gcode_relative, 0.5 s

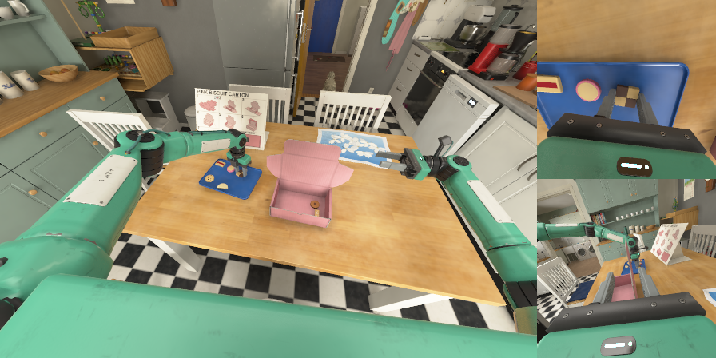R 632 -333 266, 13 99 0, 99 -13 -6, 45. L 745 216 18, 0 1 -100, -42 -91 -1, 39. Base. Head 6 49. Camera 134 7 686, 65 7 -75, 11 -99 0

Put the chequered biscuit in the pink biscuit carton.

T2 G91 G1 X-44.6 Y-16.3 Z62.2 A0.1 B0.3 C4.7 S36.6
